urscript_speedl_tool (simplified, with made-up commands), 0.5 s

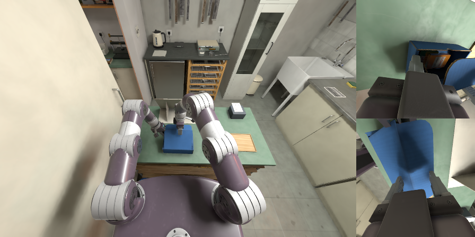R 15 760 502, 0 100 0, 4 0 100, 70. L -112 841 504, 33 94 0, 94 -33 -4, 0. Base. Head 0 52. Camera 1794, 0 79 62, 100 0 0

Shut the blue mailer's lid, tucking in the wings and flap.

right: speedl(in_tool([0.001, -0.046, 0.049, 0.00, 0.00, 0.00]), a=5)
right: rq_move(65)
left: speedl(in_tool([0.000, 0.000, 0.000, 0.00, 0.00, 0.00]), a=5)
left: rq_move(255)
set_base([0.000, 0.000, 0.000])
set_head([0.00, 0.00])
